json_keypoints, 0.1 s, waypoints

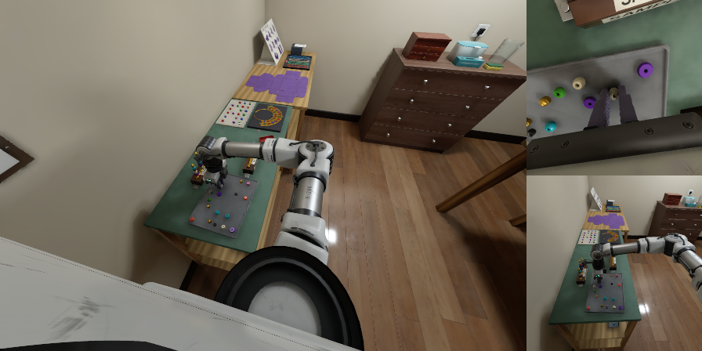R 633 319 22, 0 0 -100, 100 0 0, 15. Base. Camera 243 19 666, 60 16 -79, 25 -97 0
{"arm": {"points": [633.0, 319.1, 142.3, 615.7, 319.3, 22.3, 650.3, 319.1, 22.3]}, "base": [0.0, 0.0, 0.000]}

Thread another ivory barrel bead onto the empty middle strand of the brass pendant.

{"arm": {"points": [642.3, 314.3, 184.9, 627.1, 314.6, 64.9, 657.6, 314.5, 64.9]}, "base": [0.0, -0.1, 0.000]}
